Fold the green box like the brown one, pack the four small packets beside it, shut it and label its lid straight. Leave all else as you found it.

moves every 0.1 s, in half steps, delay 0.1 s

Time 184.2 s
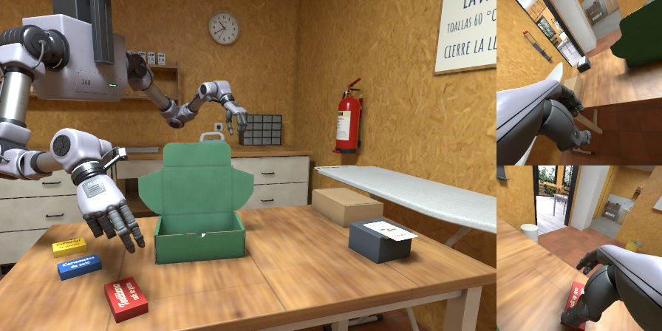C510 R441560398533594512547495412079t515500624i525593626m505594625r489540566l473538559e341530449 L487518586504600496428505569035t515478624i523428625m505428625r489460566l473462559e408505650

R497506493499554502500
R501504496500554500500
R501504496500556500500
R502504497500554503500
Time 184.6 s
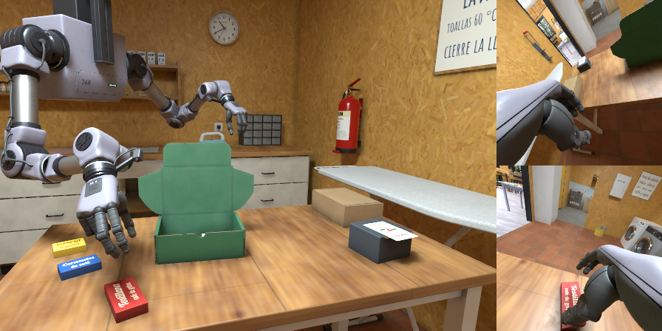C510 R440560395535594498509495401079t515500624i525593626m505594625r489540566l473538559e349533458 L487518587504600496428505569035t515478624i523428625m505428625r489460566l473462559e408505649

R502506497500554503500
R502504497500554500500
R502504497500554500500
R504504495500554503500
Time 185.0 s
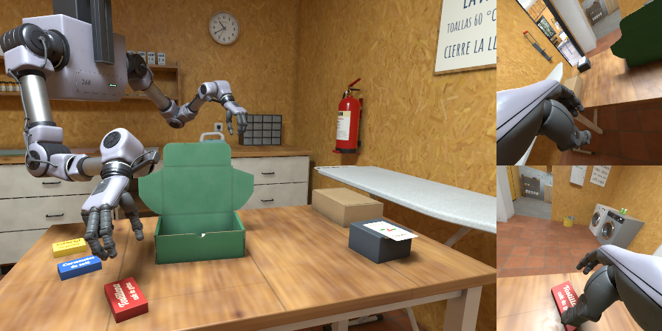C510 R440561393532594485469495405079t515500624i525593626m505594625r489540566l473538559e361532464 L487518586504600496428505569035t515478624i523428625m505428625r489460566l473462559e408505649

R504504495500554503500
R504504495500552500500
R501508496500550500500
R501520496500542500500
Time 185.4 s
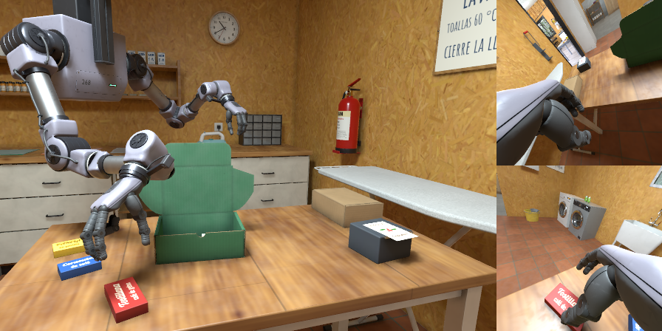C510 R440562392523594474435495425079t515500624i525593626m505594625r489540566l473538559e374528465 L487518586504600496428505569035t515478624i523428625m505428625r489460566l473462559e408505650

R501536496502534501500
R500554497502522501500
R501560498500512500500
R500542500500506500500
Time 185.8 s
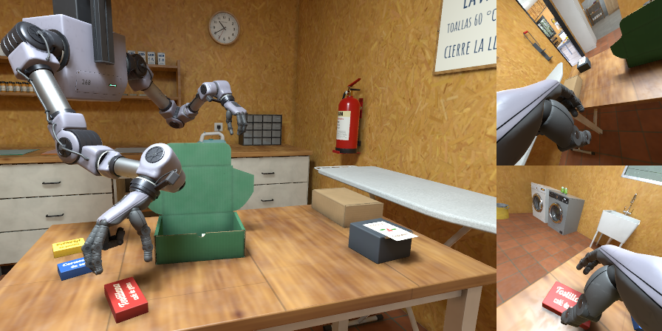C510 R440571391516594470420495441079t515500624i525593626m505594625r489540566l473538559e383522463 L487518586504600496428506569035t515478624i523428625m505428625r489460566l473462559e408505650

R500514500
hold
hold
R500528500t500502500i500499500m500498500
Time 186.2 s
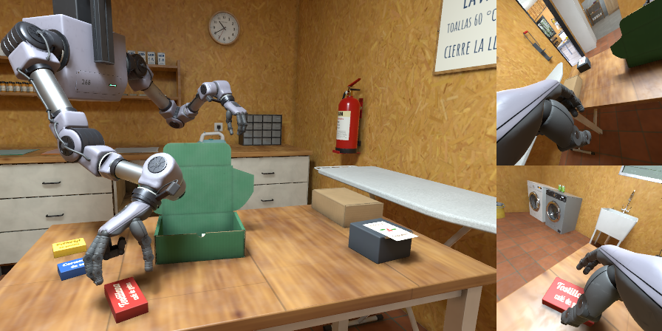C510 R440574391516594469419495442079t515500624i525593626m505594625r489540566l473538559e385521463 L487518586504600496428505569035t515478624i523428625m505428625r489460566l473462559e408505650

R500554500500502500500t500505500i500496500m500495500
R500558503m500495500
R502546501t500505500i500496500m500495500
R500526500t500505500i500496500m500495500
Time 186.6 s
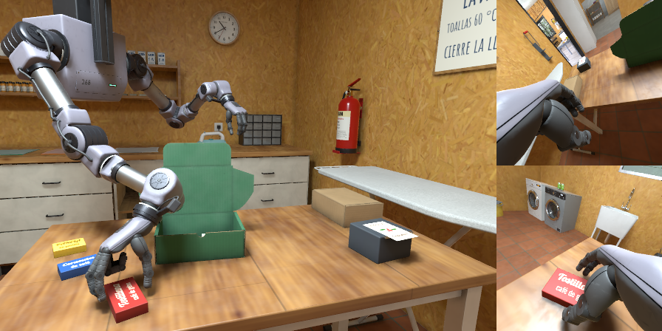C510 R440585391515594469418495443070t515504624i524590626m505589625r489540566l473538559e388519462 L487518587504600496428505569035t515478624i523428625m505428625r489460566l473462559e408505650

Ri500496500m500495500
Rt500504500i500496500m500495500
Rt500504500i500496500m500495500
Rt500504500i500496500m500495500
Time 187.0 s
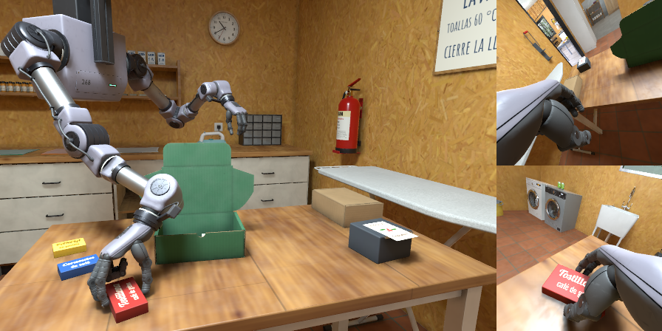C510 R440587391515594469418495443060t515509624i524585626m505583625r489540566l473538559e389518462 L487518586504600496428505569035t515478624i523428625m505428625r489460566l473462559e408505650

Rt500504500i500496500m500495500
Rt500499500i500495500m500501500
Ri500495500m500501500
Rt500502500i500500499m500498500
Rt500508500i500499500m500496500r500500499l500500499
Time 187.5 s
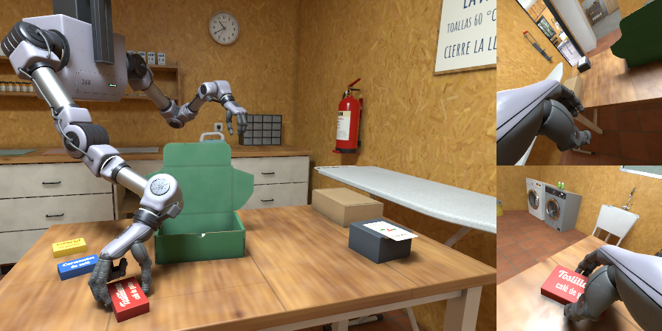C510 R440587391515594469418495443057t515509624i523580626m505581625r489540566l473538559e389518462 L487518586504600496428505569035t515478624i523428625m505428625r489460566l473462559e408505650

Rt501513499i500497500m500494499r500500497l500500497
Rt501513499i500495500m500494499
R500494500500498500500t501512499i499493499m500493498r500500497
R502464501500492500500m500492498r500500497l500500498
R502432501500484500500l500500498
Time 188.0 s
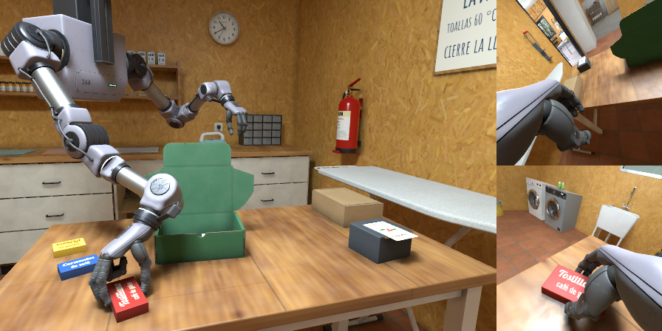C510 R440586391516594469418495443053t515512624i524580625m505580625r489540563l473538556e388518462 L487518586504600496428505569035t515478624i523428625m505428625r489460566l473462559e408505650

R498414503500470500500t501512499m500493499r500500497l500500498
R496414505500458500500l500501498
R495442506500450500500r500501497l500501498
R498468506500446500500
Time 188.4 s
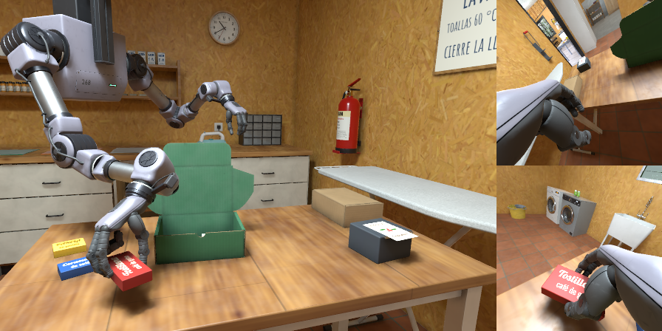C510 R440570392522594474432495427053t515511624i523580625m505579625r489540559l473538554e377526465 L487518586504600496428505569035t515478624i523428625m505428625r489460566l473462559e408505650

R498486506498446499500r500501498l500501498
R499490504498448499500
R499490504500446500500r500501499
R501490506500446500500
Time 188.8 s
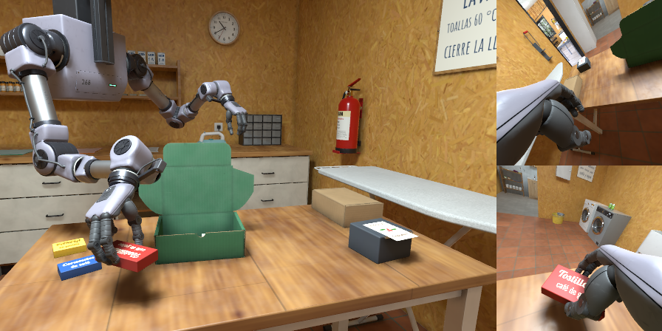C510 R440565393530594484466495406053t515511624i523580625m505579625r488542557l472539552e363532465 L487518587504600496428505569035t515478624i523428625m505428625r489460566l473462559e408505650

R499490504500448500500
R499490504500446500500
R499490504501446498500
R501490506501448498500
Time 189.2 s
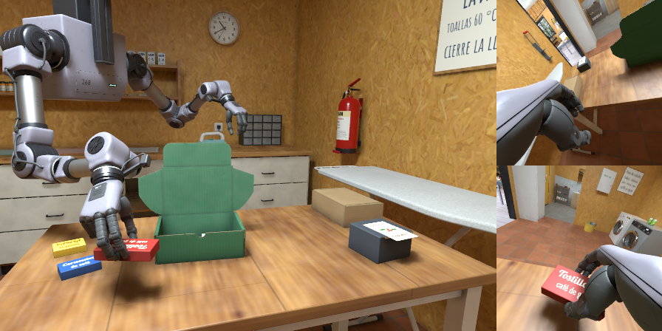C510 R441563395534594497506495400053t515511624i523579625m505579625r488542556l472540551e352533461 L487518587504600496428505569035t515478624i523428625m505428625r489460566l473462559e408505650

R501490506500446500500
R503490507500446500500
R505492514501448498500
R508494526501448498500
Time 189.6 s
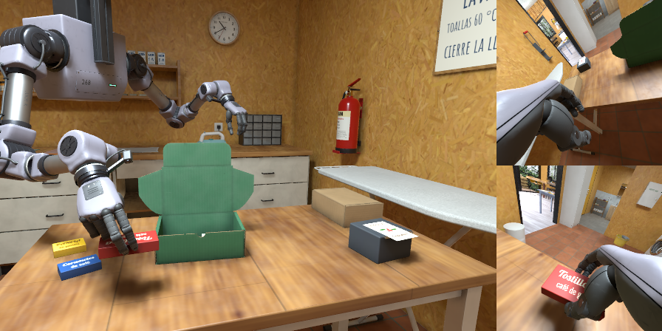C510 R441561397532594510544495411053t515511624i523579625m505579625r488542556l472540551e342531451 L487518586504600496428505569035t515478624i523428625m505428625r489460566l473462559e408505650

R513498539500448500500
R519500553500446500500
R525500565502446501500
R528502577502446501500
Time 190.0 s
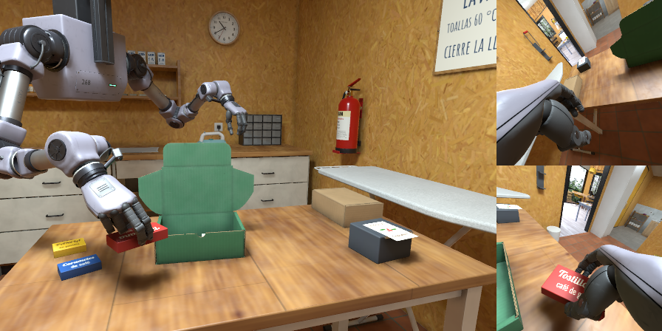C510 R443560406526594522575494435053t515511624i523579625m505579625r488542556l472540551e339529446 L487518586504600496428505569035t515478624i523428625m505428625r489460566l473462559e408505650

R531504587503446500500
R532506589503448500500
R532506592502446501500
R533506591502446501500
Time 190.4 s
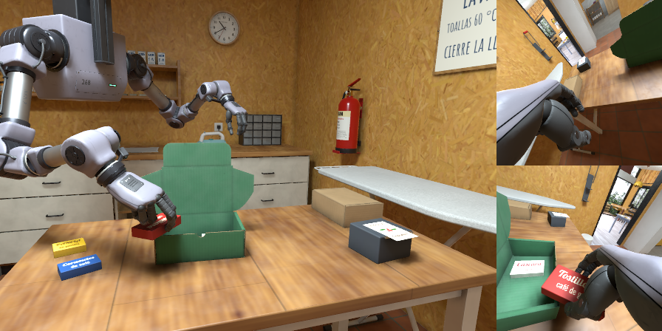C510 R449561424515594531595494470053t515511624i523579625m505579625r488542556l472540551e346530450 L487518586504600496428505569035t515478624i523428625m505428625r489460566l473462559e408505649

R533506588502448501500
R531510584500452500500
R526522570500458500500
R519536553502468501500
